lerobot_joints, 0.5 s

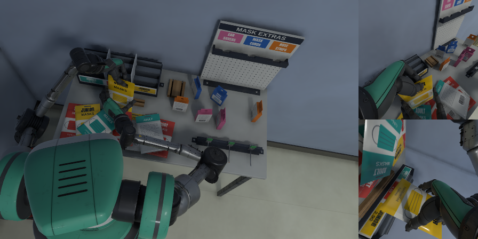R joints 62 41 -78 133 -5 -63 -6, 479 10 966, 92 -15 -36, 17 99 1, 96, tips 15 -15 122, 21 106 124, 4 106 125, -13 106 121, -28 101 104. L joints 61 17 -31 104 56 -97 47, 506 -8 1049, -25 -43 -87, -95 29 13, 0, tips 15 -38 125, 21 -51 126, 4 -51 124, -12 -49 122, -28 -51 109. Torso joints 232. Base. Camera -65 -170 2043, 41 -7 -91, 12 -98 13
{"right_j1.pos": 61.8, "right_j2.pos": 40.5, "right_j3.pos": -78.1, "right_j4.pos": 133.3, "right_j5.pos": -4.9, "right_j6.pos": -62.9, "right_j7.pos": -6.2, "right_grip.pos": 100, "right_thumb_x.pos": 15.0, "right_thumb_y.pos": -14.7, "right_thumb_z.pos": 121.9, "right_index_x.pos": 21.4, "right_index_y.pos": 106.2, "right_index_z.pos": 124.0, "right_middle_x.pos": 3.9, "right_middle_y.pos": 106.1, "right_middle_z.pos": 125.1, "right_ring_x.pos": -12.5, "right_ring_y.pos": 105.8, "right_ring_z.pos": 120.9, "right_little_x.pos": -27.6, "right_little_y.pos": 101.0, "right_little_z.pos": 104.1, "left_j1.pos": 61.4, "left_j2.pos": 17.1, "left_j3.pos": -30.8, "left_j4.pos": 104.3, "left_j5.pos": 55.6, "left_j6.pos": -96.7, "left_j7.pos": 47.1, "left_grip.pos": 0, "left_thumb_x.pos": 15.3, "left_thumb_y.pos": -37.8, "left_thumb_z.pos": 124.6, "left_index_x.pos": 20.6, "left_index_y.pos": -51.0, "left_index_z.pos": 125.7, "left_middle_x.pos": 4.1, "left_middle_y.pos": -51.5, "left_middle_z.pos": 124.0, "left_ring_x.pos": -12.3, "left_ring_y.pos": -48.6, "left_ring_z.pos": 121.8, "left_little_x.pos": -27.6, "left_little_y.pos": -50.9, "left_little_z.pos": 108.9, "t1.pos": 231.8, "forward.pos": 0.0, "left.pos": 0.0, "turn_left.pos": 0.0}

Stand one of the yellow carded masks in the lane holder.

{"right_j1.pos": 61.8, "right_j2.pos": 39.3, "right_j3.pos": -77.2, "right_j4.pos": 135.1, "right_j5.pos": -2.7, "right_j6.pos": -66.4, "right_j7.pos": -5.9, "right_grip.pos": 100, "right_thumb_x.pos": 14.8, "right_thumb_y.pos": -20.5, "right_thumb_z.pos": 119.1, "right_index_x.pos": 21.4, "right_index_y.pos": 112.9, "right_index_z.pos": 120.0, "right_middle_x.pos": 3.9, "right_middle_y.pos": 113.2, "right_middle_z.pos": 121.5, "right_ring_x.pos": -12.5, "right_ring_y.pos": 112.4, "right_ring_z.pos": 118.6, "right_little_x.pos": -27.6, "right_little_y.pos": 109.2, "right_little_z.pos": 98.4, "left_j1.pos": 64.3, "left_j2.pos": 15.5, "left_j3.pos": -31.2, "left_j4.pos": 100.0, "left_j5.pos": 55.2, "left_j6.pos": -96.0, "left_j7.pos": 45.8, "left_grip.pos": 1, "left_thumb_x.pos": 17.2, "left_thumb_y.pos": -61.7, "left_thumb_z.pos": 115.4, "left_index_x.pos": 19.9, "left_index_y.pos": -40.2, "left_index_z.pos": 121.4, "left_middle_x.pos": 4.1, "left_middle_y.pos": -48.5, "left_middle_z.pos": 122.6, "left_ring_x.pos": -12.0, "left_ring_y.pos": -45.1, "left_ring_z.pos": 119.7, "left_little_x.pos": -27.5, "left_little_y.pos": -49.6, "left_little_z.pos": 108.9, "t1.pos": 231.8, "forward.pos": 0.0, "left.pos": 0.2, "turn_left.pos": 0.0}
